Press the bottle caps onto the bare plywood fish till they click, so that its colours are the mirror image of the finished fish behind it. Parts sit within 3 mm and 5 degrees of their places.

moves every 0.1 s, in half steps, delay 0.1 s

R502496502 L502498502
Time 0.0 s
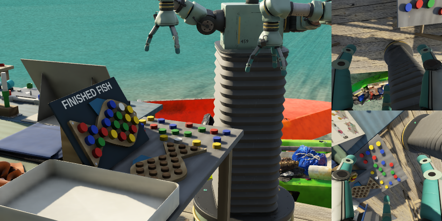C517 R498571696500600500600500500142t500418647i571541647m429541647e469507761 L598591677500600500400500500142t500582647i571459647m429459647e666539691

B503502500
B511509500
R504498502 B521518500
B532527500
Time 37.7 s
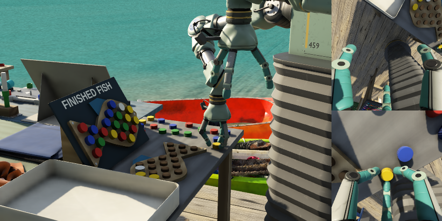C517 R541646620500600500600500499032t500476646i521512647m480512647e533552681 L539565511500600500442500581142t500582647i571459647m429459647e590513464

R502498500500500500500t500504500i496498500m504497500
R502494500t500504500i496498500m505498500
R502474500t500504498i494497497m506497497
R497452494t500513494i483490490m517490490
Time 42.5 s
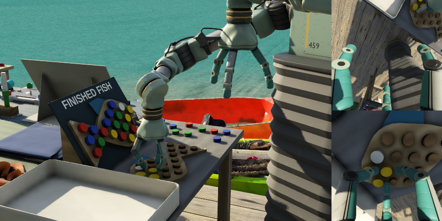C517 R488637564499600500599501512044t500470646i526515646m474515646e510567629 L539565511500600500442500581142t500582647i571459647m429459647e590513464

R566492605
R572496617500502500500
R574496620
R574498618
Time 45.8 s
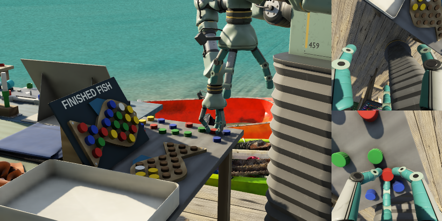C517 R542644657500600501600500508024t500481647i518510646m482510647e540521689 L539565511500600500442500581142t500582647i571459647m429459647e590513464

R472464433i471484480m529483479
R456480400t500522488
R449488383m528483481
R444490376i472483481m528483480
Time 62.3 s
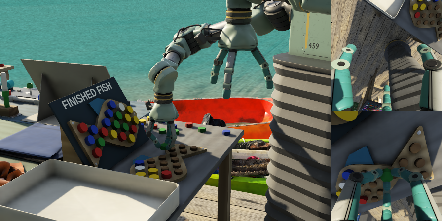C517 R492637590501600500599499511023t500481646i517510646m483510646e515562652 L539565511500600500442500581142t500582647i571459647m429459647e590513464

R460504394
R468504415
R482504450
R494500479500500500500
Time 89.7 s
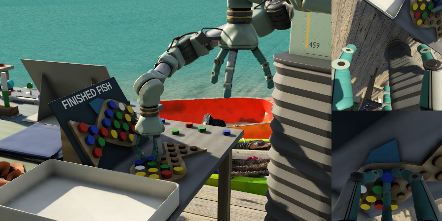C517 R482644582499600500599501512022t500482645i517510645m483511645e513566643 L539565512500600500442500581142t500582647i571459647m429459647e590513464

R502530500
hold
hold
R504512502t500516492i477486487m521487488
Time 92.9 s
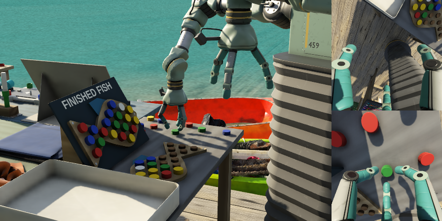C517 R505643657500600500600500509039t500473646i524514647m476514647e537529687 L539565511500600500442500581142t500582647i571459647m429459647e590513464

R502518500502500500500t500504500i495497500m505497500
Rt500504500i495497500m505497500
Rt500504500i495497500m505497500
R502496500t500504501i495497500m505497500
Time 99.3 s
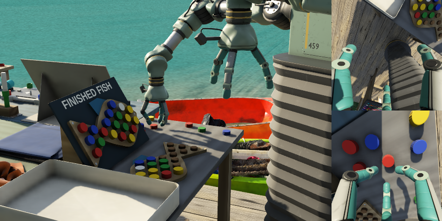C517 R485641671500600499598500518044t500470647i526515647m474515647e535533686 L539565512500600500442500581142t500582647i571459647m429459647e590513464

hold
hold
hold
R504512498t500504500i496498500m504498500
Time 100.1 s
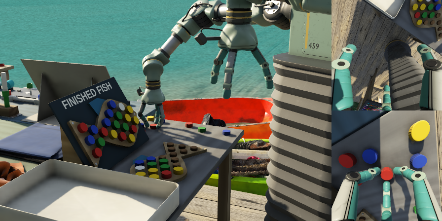C517 R483645674499600500598501519033t500476647i521512647m478512647e534538685 L539565511500600500442500581142t500582647i571459647m429459647e590513464

Rt500505500i495497500m505498500
Rt500505500i495497500m505498500
R504494500t500504498i494497497m505497497
R504474500t500513494i483490490m517490491
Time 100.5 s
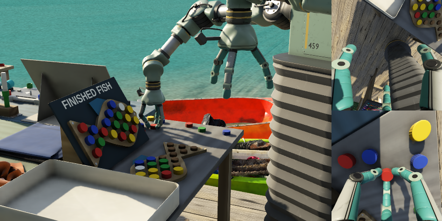C517 R483645674499600500598501519025t500480647i518510647m481510647e534538685 L539565511500600500442500581142t500582647i571459647m429459647e590513464

R505454493t500521488i473484481m526485482
R518448464t500524487i471483480m529484480
R536462427
R550478392500502498500
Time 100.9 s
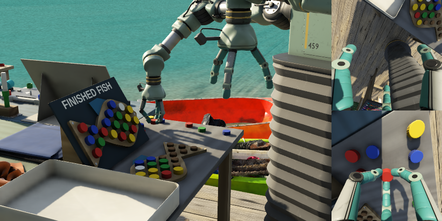C517 R485639669499600500598501519023t500481646i516510646m482510646e536532686 L539565512500600500442500581142t500582647i571459647m429459647e590513464

R550484376
R545488368500504500500
R539490365
R535492363500504500500
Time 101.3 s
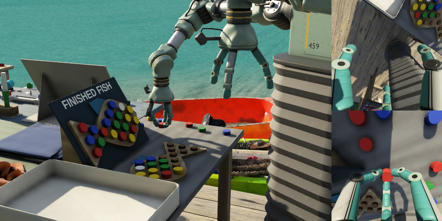C517 R493637647500600500598500517023t500481646i516510646m482510646e534534685 L539565511500600500442500581142t500582647i571459647m429459647e590513464

R531492362
R526494360e460572452
R522496361500502500500
R518496361500502500500
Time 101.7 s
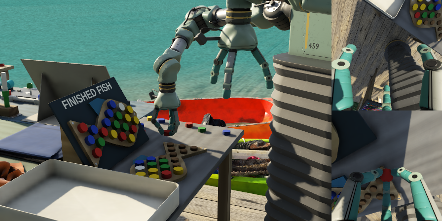C517 R498636623500600500599500516023t500481646i516510646m482510646e528546678 L539565511500600500442500581142t500582647i571459647m429459647e590513464

R516496361500504500500
R516498359
R516498359
R518500359500502500500
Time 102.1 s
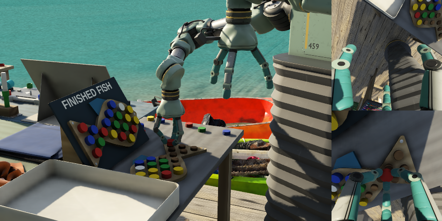C517 R500637599500600500599500514023t500481646i516510646m482510646e520558664 L539565511500600500442500581142t500582647i571459647m429459647e590513464

R519500363
R518504375500504500500
R516506395
R512504432i473482480m529485481
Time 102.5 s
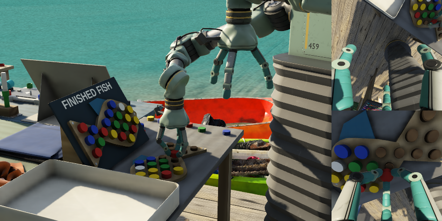C517 R503638575500600500599500512023t500481646i516510646m482510646e515567645 L539565511500600500442500581142t500582647i571459647m429459647e590513464

hold
hold
hold
hold
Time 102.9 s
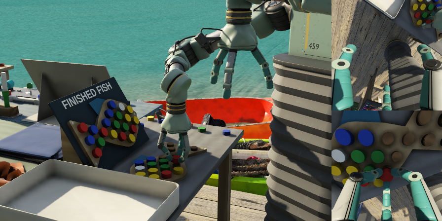C517 R504638573500600500599500512023t500481646i517509646m483510646e514569642 L539565512500600500442500581142t500582647i571459647m429459647e590513464

R502508500
R500520500
R500530500
R500534500
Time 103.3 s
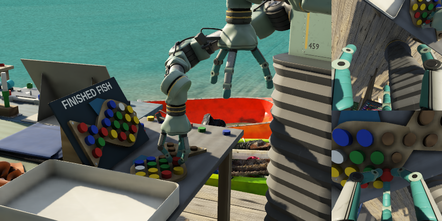C517 R503642573500600500599500512023t500481646i517509646m483510646e514570641 L539565511500600500442500581142t500582647i571459647m429459647e590513464

R502538500
R502538500
R504534502500500502500t500522488i471484480m527483481
R502532502
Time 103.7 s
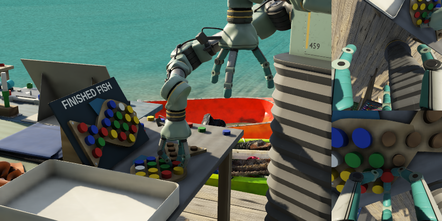C517 R503644573499600500599501512022t500482645i518510645m484511645e515572641 L540565512500600500442500581142t500582647i571459647m429459647e590513464

hold
R502530502
hold
hold
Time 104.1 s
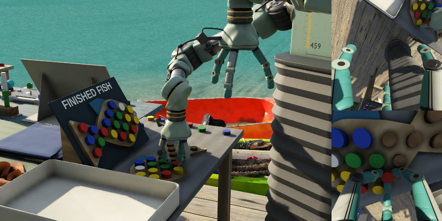C517 R503644573499600500599501512023t500483645i518510645m484511644e515572641 L539565511500600500442500581142t500582647i571459647m429459647e590513464

Re497498492
Re489484489
Re483472490
Re480470486
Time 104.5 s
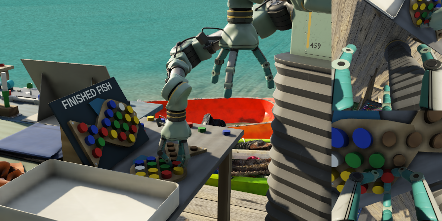C517 R503644573499600500599501512022t500483645i518510644m484511644e513568640 L539565512500600500442500581142t500582647i571459647m429459647e590513464

Re480468484
Re480468480
Re482468480
Re483470478
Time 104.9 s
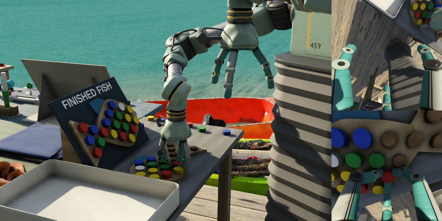C517 R503644573499600500599501512022t500483644i518510644m484511644e509560638 L539565511500600500442500581142t500582647i571459647m429459647e590513464

Rt500519490i473484484m524484485e483470476
R504516502t500509497i487492495m512492495
R504500502t500499500i500500501m500500501
R504494502t500498500i501501500m499501500
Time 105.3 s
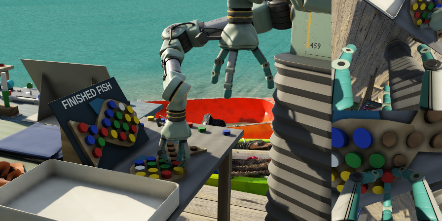C517 R503644573499600500599501512024t500481645i519511645m483512645e506554636 L539565511500600500442500581142t500582647i571459647m429459647e590513464

R504492502t500498500i502501500m498501500
R504490502t500497500i502501500m497501500
R506488501t500492500i505503500m494502500
R506474501t500492501i506503501m493502501
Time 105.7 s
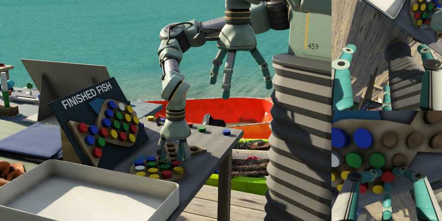C517 R503643573500600500599500512033t500477645i522513645m480514645e506553636 L538565511500600500442500581142t500582647i571459647m429459647e590513464

R506456501t500494501i504502501e494472503
R519452526t500497501i502501501
R541466562t500498501
R564486599
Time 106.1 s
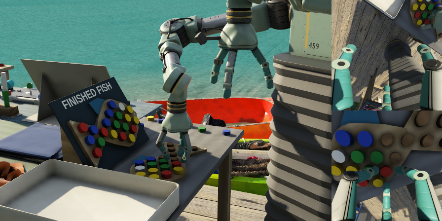C517 R506636576499600500599501512043t500471646i526515646m474515646e507549641 L539565511500600500442500581142t500582647i571459647m429459647e590513464

R576496616500502500500
R578498620
R580502618
R580502616500502500500
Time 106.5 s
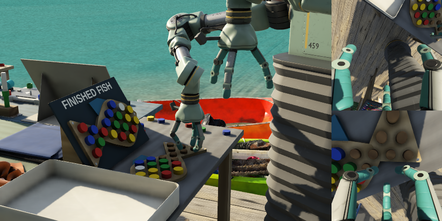C517 R518636597499600500599501511044t500470647i526515646m474515646e515547660 L539565512500600500442500581142t500582647i571459647m429459647e590513464

R580504616
R580504618
R580504620
R578506620500502500500
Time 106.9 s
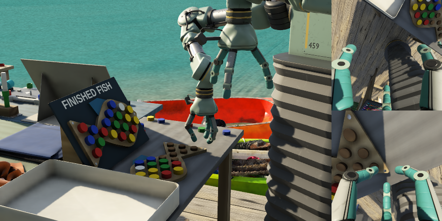C517 R531638617499600500599501511044t500470647i526515646m474515646e527542677 L539565511500600500442500581142t500582647i571459647m429459647e590513464

R578506618
R566506599
R550502571
R533502547
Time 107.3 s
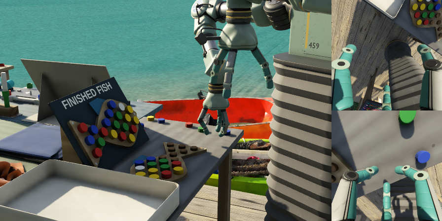C517 R543639636499600499600501510044t500470647i526515646m474515646e538534688 L539565512500600500442500581142t500582647i571459647m429459647e590513464

R526502537e526484517
R524502536e528488519 Le498500502
R524500537e541492526 Le498498502
R529500543500502500500e560498535 Le498494502
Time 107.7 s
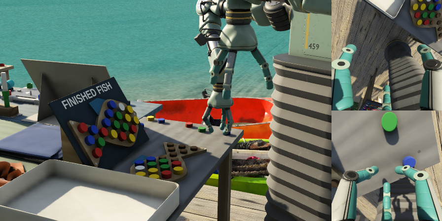C517 R547639642499600500600501510044t500470647i526515646m474515646e544531692 L538565511500600500442500581142t500582647i571459647m429459647e590513464

R536506554e588502546 Le498496502
R547510563e604504547
R542510554e585500537
R528504533
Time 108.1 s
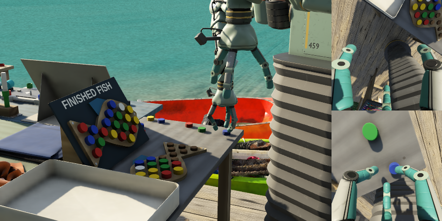C517 R553641652499600500600501509044t500470647i526515646m474515646e560531700 L539565512500600500442500581142t500582647i571459647m429459647e590512464

hold
hold
hold
hold
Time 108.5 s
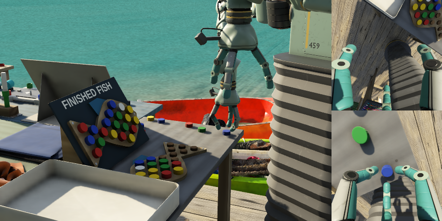C517 R554641653499600500600501509044t500470647i526515646m474515646e562531701 L538565511500600500442500581142t500582647i571459647m429459647e590513464

hold
hold
R504498502
hold
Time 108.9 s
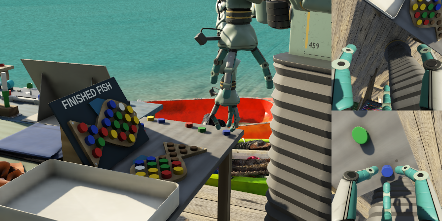C517 R554641654499600500600501509044t500470647i526515646m474515646e562530701 L539565512500600500442500581142t500582647i571459647m429459647e590512464

hold
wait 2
R502500500500500498500t500501500
R502512500497500492500t500505500i496498500m503498501
R502524500494500485500t500505500e454504483
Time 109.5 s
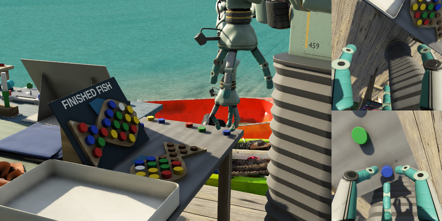C517 R554642654500600500600500509043t500471647i526515646m474515646e561531700 L539565511500600500442500581142t500582647i571459647m429459647e590512464

R500524500494500487500t500505500i496498500m504498500e452502481
R500516500t500505500i496498500m505497500e462500484
Rt500505500i496498500m505497500e481500492
Rt500505500i496497500m504497500
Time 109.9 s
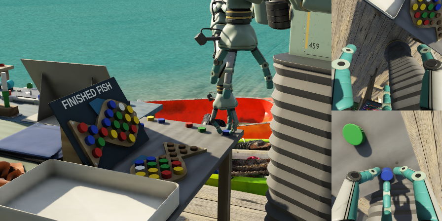C517 R554646654507600497599493509031t500477647i521512647m479512647e555531698 L538565511500600500442500581142t500582647i571459647m429459647e590512464

Rt500505500i496497500m505497500
R504492500t500501499i499499499m502499499
R504474500t500510495i488493494m513492493
R499454494t500519490i477487486m524486485
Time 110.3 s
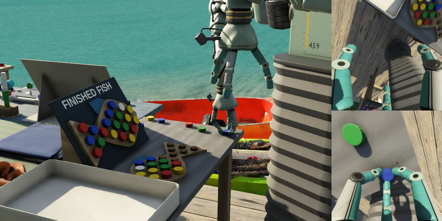C517 R554645654507600497599494509026t500480647i519511647m482511647e555530698 L539565511500600500442500581142t500582647i571459647m429459647e590513464

R477450474t500524486i471483480m529483479e502478500
R452462447t500523487e458498481 Le498500502
R426478418500498502500i472484481m528484481
R413488403
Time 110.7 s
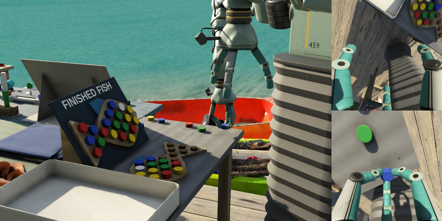C517 R549638649507600497599494509023t500482646i518510646m483510646e552528696 L539565512500600500442500581142t500582647i571459647m429459647e590512464

R406490396
R404490398500498502500
R404490398
R406492398
